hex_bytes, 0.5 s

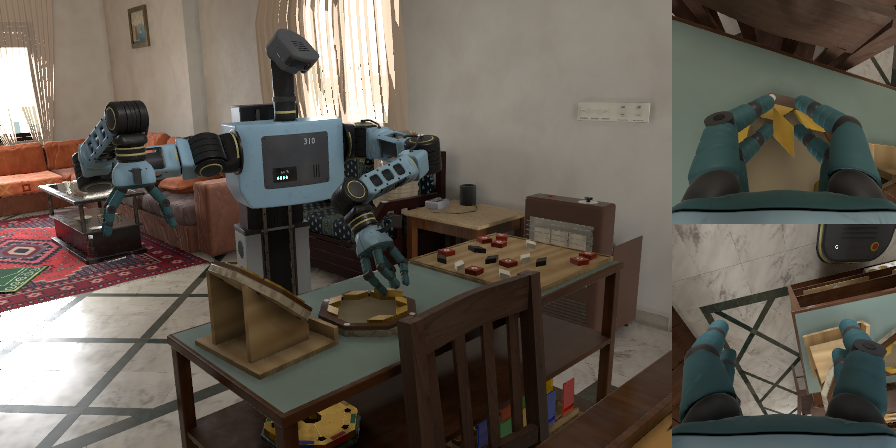R -423 281 1215, 0 100 0, 89 0 46, 112, tips 19 -66 131, 19 66 131, -19 66 131, -19 -66 131. L 108 433 1211, 40 79 -46, -61 -15 -78, 20, tips 19 18 131, 19 -18 131, -19 -19 131, -19 18 131. Base. Camera 1342, -1 24 97, 100 4 0

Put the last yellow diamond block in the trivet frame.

8008008008008008000008008008008008008008008008008008008005F0B1687868379E988D25800800800800800800800800800800800800800800800
